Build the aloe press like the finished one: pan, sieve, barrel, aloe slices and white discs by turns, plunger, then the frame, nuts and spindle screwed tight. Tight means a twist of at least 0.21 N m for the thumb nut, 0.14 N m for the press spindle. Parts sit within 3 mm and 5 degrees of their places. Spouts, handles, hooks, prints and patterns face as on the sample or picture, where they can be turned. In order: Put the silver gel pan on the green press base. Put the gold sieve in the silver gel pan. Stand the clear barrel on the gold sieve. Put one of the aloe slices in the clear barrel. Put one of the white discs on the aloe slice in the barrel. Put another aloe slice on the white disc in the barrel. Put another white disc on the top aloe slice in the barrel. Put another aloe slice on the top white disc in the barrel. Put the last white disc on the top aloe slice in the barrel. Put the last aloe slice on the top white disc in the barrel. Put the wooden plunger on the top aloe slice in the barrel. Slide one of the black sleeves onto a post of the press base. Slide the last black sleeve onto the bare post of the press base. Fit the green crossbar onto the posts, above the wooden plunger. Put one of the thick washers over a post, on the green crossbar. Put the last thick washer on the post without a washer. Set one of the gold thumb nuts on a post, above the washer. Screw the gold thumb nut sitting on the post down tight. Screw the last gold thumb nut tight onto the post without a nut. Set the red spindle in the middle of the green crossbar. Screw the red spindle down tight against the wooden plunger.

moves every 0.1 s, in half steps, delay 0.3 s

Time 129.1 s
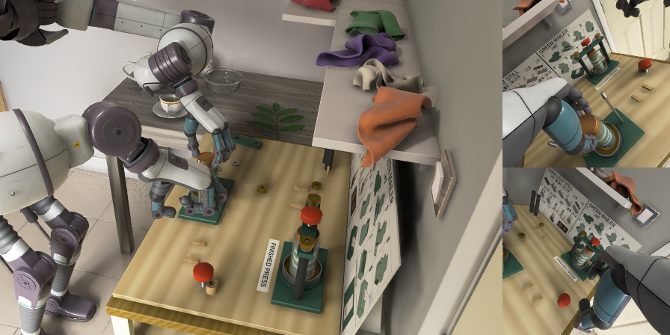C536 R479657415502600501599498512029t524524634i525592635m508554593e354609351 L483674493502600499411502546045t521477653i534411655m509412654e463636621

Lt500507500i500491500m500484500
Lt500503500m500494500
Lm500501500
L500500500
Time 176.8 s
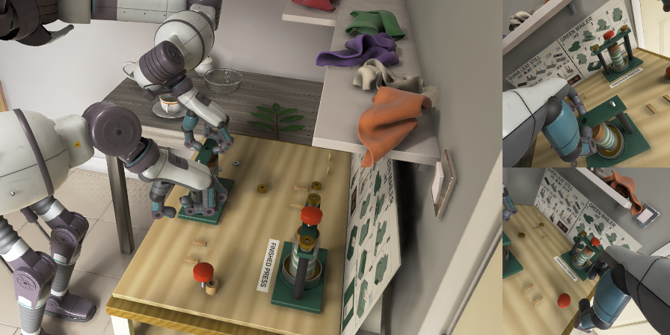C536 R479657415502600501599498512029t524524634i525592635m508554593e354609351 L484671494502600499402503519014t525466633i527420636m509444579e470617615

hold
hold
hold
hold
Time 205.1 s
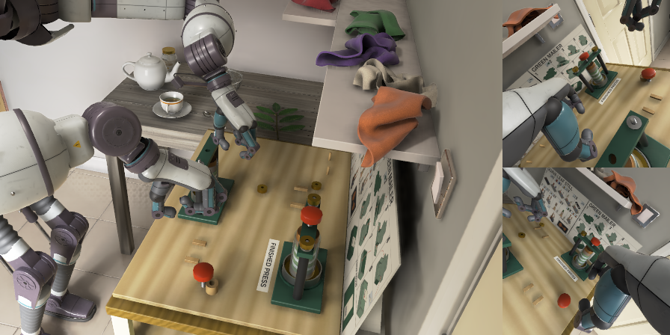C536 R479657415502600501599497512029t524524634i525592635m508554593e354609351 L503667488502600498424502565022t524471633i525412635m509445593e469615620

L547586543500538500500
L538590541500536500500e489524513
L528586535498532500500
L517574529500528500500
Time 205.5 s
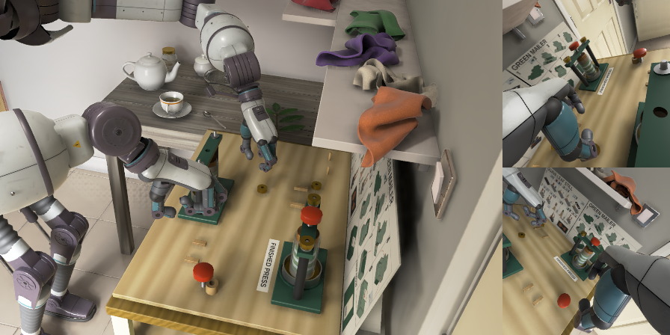C536 R479657415502600501599497512029t524524634i525592635m508554593e354609351 L516680496501600498443502582022t524471633i525412635m509445593e464619627

L509556521500520500500
L505532511500512500500
L501514506500506500500
hold
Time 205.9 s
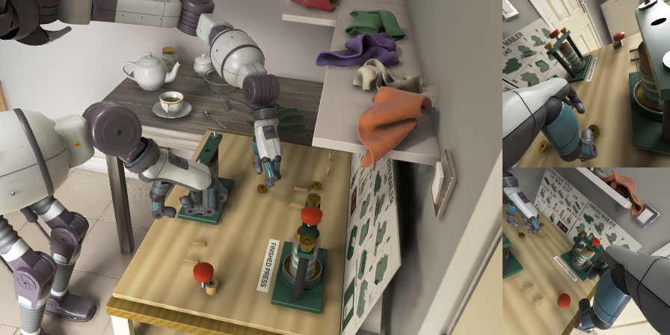C536 R479657415502600501599498512029t524524634i525592635m508554593e354609351 L523700504500600498466502594022t524471633i525412635m509445593e462625629

L498500500
hold
hold
L500512500
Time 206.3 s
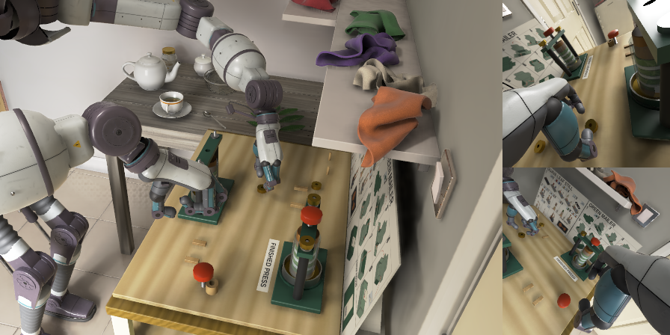C536 R479657415502600501599497512029t524524634i525592635m508554593e354609351 L523703505500600498470502595022t524471633i525412635m509445593e462628629

L500522498502500498500
L500528498
L500526500
L500522502
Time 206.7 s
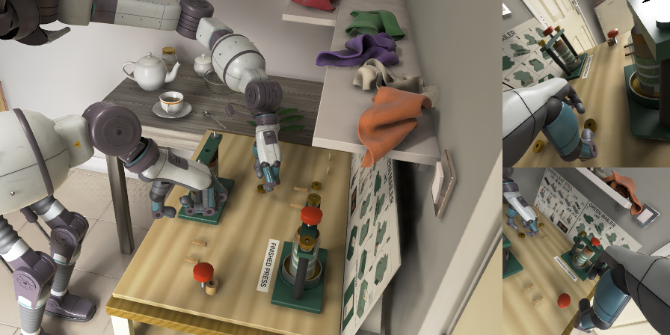C536 R479657415502600501599497512029t524524634i525592635m508554593e354609351 L523705505500600498470502595022t524471633i525412635m509445593e462628628

L500516500e502500498
hold
hold
L500500500
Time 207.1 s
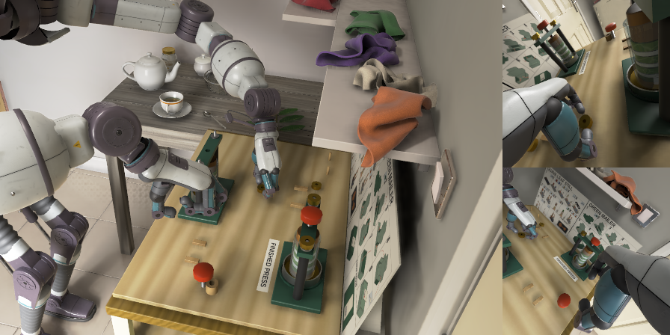C536 R479657415502600501599498512029t524524634i525592635m508554593e354609351 L523710505501600498470502595022t524471633i525412635m509445593e462631628

hold
Lt500499500i500501500
Lt500496500i501505500
Lt500496500
Lt500496500i501505500
Li500505500
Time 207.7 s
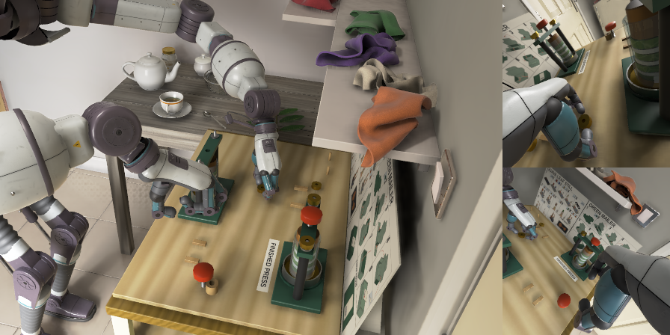C536 R479657415502600501599498512029t524524634i525592635m508554593e354609351 L523710505501600498470502595021t524471633i525413635m509445593e462630627

Lt500498500
Lt500501499i500501499
Lt501497498i501504498m500500497
Lt501492497i502508497m500501496
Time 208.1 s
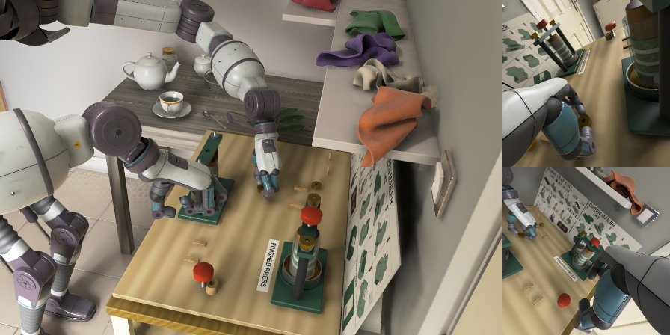C536 R479657415502600501599498512029t524524634i525592635m508554593e354609351 L523710505501600498470502595014t524467634i526419635m509445593e462630627

Lt501490497i502509497m500500496
L500498500t500490497i501510497m500500496
L500488500500498500500t501489497m500500496
L500478500500496500500i501510496m500500496
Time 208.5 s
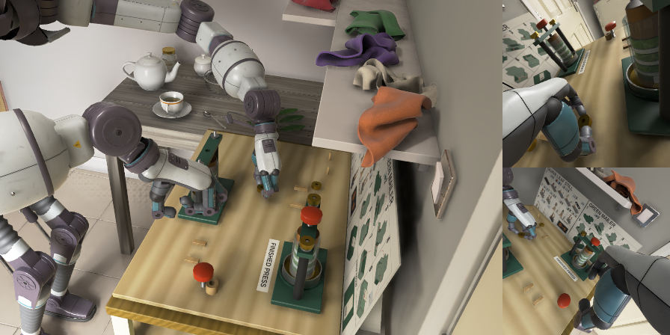C536 R479657415502600501599498512029t524524634i525592635m508554593e354609351 L523711505501600498470502595012t524466633i527421634m509446590e462630627

L497466497500488500500t502489496m500500496
L494456491500480500500m500500496
L490442484500472500500
L485434479500468500500m500499497
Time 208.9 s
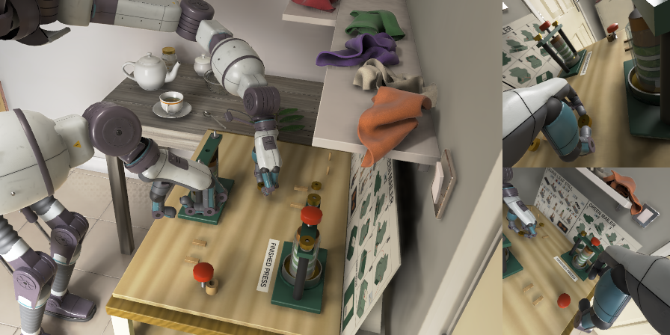C536 R479657415502600501599498512029t524524634i525592635m508554593e354609351 L523707505501600498467502595011t524465633i526422635m509445584e462629628

L478434476500466500500e504474501
L476434475500464498500e507476494
L473436471500464500500e510482490
L469440470500464500500
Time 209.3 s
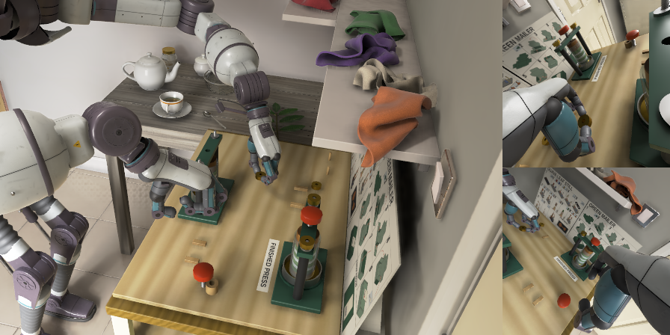C536 R479657415502600501599498512029t524524634i525592635m508554593e354609351 L520695502501600499448502585011t524465633i526422635m509445580e462625629

L465442471502464500500
L463442471502466500500
L458446470500466500500
L456448469500464500500e523482456
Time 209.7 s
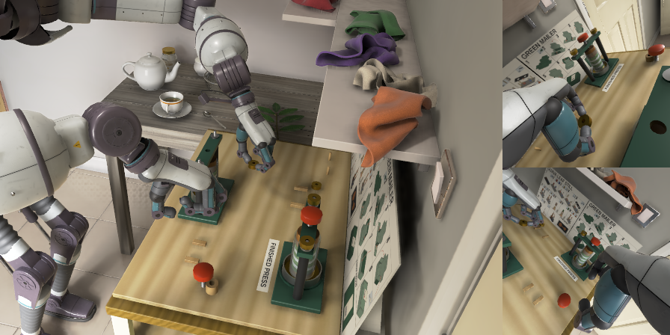C536 R479657415502600501599498512029t524524634i525592635m508554593e354609351 L515683496502600498429502571012t524465633i526422635m509444580e464621627

L454450469502464500500e527478447
L452454470502466502500e526482443
L448460469502466502500e526486435
L444462468502464502500e526486426
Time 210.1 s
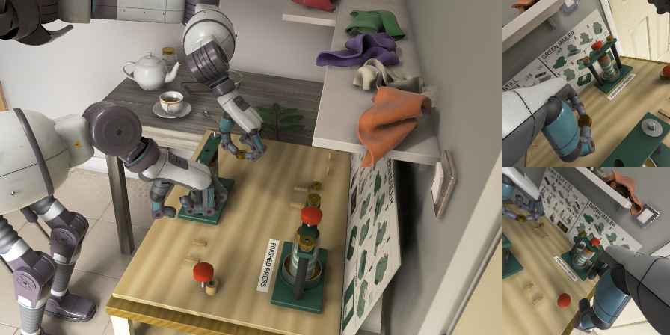C536 R479657415502600501599498512029t524524634i525592635m508554593e354609351 L505669489502600498411503546012t524465633i526422635m509444579e468618620

L440468468502464502500e526488422
L438470471502466502500
L443478474502470502500
L452486480502476502500e514478435
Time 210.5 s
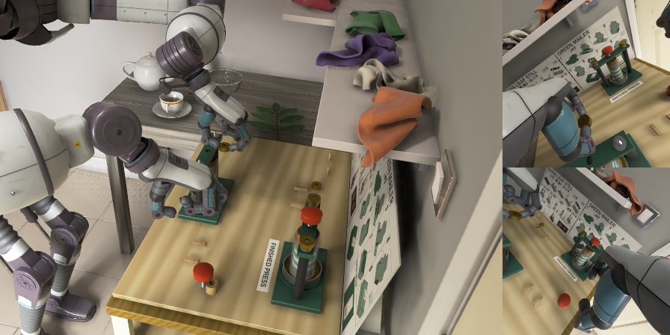C536 R479657415502600501599498512029t524524634i525592635m508554593e354609351 L493660483502600499402502521012t524465633i526422635m509444579e473615607

L464494486504482501500e512466452
L474496492502488502500e507470466
L487498497502494502500e504484483
Le501494494
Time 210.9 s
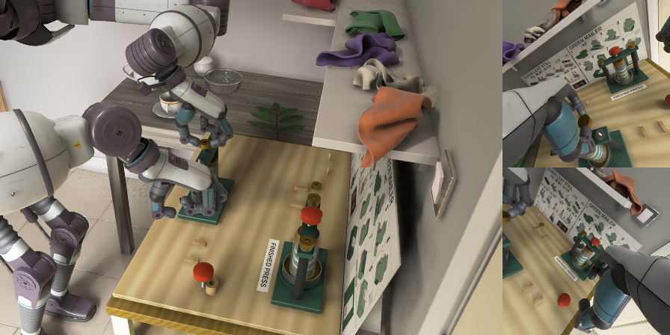C536 R479657415502600501599498512029t524524634i525592635m508554593e354609351 L482656478502600499400502500012t524465633i526422635m509444579e477613592

hold
L500500500
hold
hold
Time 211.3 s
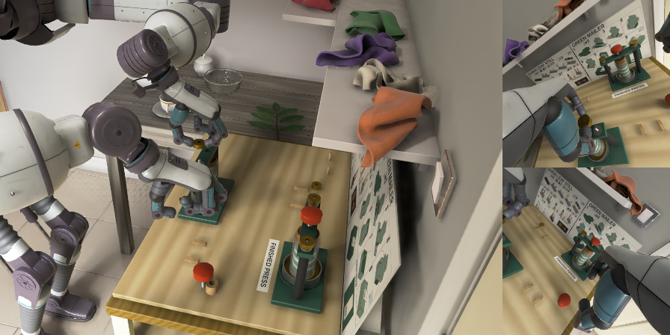C536 R479657415502600501599497512029t524524634i525592635m508554593e354609351 L480655477502600501400502496012t524465633i526422635m509444579e478609588

L500514498e502486500
L499528496e503472497
L500534498e502468498
L500530500e500468498
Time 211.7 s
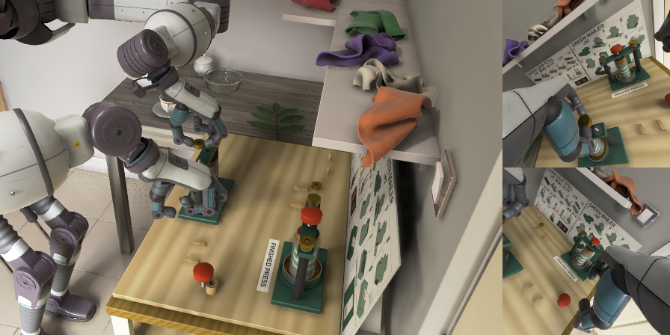C536 R479657415502600501599498512029t524524634i525592635m508554593e354609351 L480656477502600501400502496012t524465633i526422635m509444579e478609588

L500520500e500480498
hold
hold
hold
